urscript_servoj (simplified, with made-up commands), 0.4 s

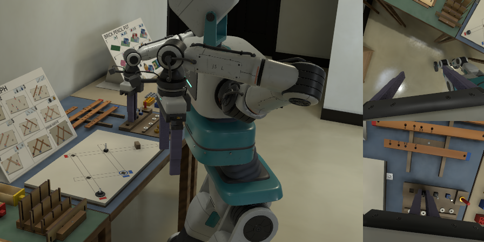R joints 95 110 -112 113 82 -75 38, 254 -536 33, 0 0 -100, -55 -83 0, 13. L joints 25 120 -2 120 126 -96 24, 282 403 321, 0 0 -100, 0 -100 0, 128. Torso joints 343. Base. Camera 530 1625 942, -20 -90 -39, -98 20 4
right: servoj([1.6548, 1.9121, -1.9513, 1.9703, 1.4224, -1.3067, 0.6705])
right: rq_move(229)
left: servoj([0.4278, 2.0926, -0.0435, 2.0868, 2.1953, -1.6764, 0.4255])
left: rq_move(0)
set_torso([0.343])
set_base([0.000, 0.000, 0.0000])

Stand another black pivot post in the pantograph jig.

right: servoj([1.7044, 1.9296, -1.8773, 2.0023, 1.4498, -1.4278, 0.6757])
right: rq_move(255)
left: servoj([0.4265, 2.0936, -0.0412, 2.0840, 2.1970, -1.6781, 0.4241])
set_torso([0.342])
set_base([0.000, 0.000, 0.0001])
